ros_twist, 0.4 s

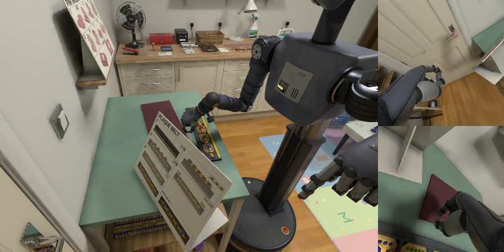R 425 -245 65, -5 -13 -99, 95 -31 -1, 1, tips 15 35 124, 16 58 125, 7 45 63, -10 43 56, -22 42 51. L 397 384 414, 0 0 -100, -100 0 0, 0, tips 33 -78 94, 28 -110 121, 5 -40 64, -10 -38 59, -22 -37 55. Base. Camera 729 474 718, -31 -72 -62, -93 37 3

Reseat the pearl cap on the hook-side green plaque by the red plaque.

right_twist: {linear: {x: 0.094, y: -0.014, z: -0.003}, angular: {x: 0.69, y: -0.22, z: -0.02}}
right_gripper: {position: 0.000}
right_thumb: {thumb_x: 0.000, thumb_y: 0.000, thumb_z: 0.000}
right_index: {index_x: 0.000, index_y: 0.000, index_z: 0.000}
right_middle: {middle_x: 0.000, middle_y: 0.000, middle_z: 0.000}
right_ring: {ring_x: 0.000, ring_y: 0.000, ring_z: 0.000}
right_little: {little_x: 0.000, little_y: 0.000, little_z: 0.000}
left_twist: {linear: {x: 0.000, y: 0.000, z: 0.000}, angular: {x: 0.00, y: 0.00, z: 0.00}}
left_gripper: {position: 0.000}
left_thumb: {thumb_x: 0.000, thumb_y: 0.000, thumb_z: 0.000}
left_index: {index_x: 0.000, index_y: 0.000, index_z: 0.000}
left_middle: {middle_x: 0.000, middle_y: 0.000, middle_z: 0.000}
left_ring: {ring_x: 0.000, ring_y: 0.000, ring_z: 0.000}
left_little: {little_x: 0.000, little_y: 0.000, little_z: 0.000}
cmd_vel: {linear: {x: 0.000, y: 0.000}, angular: {z: 0.000}}
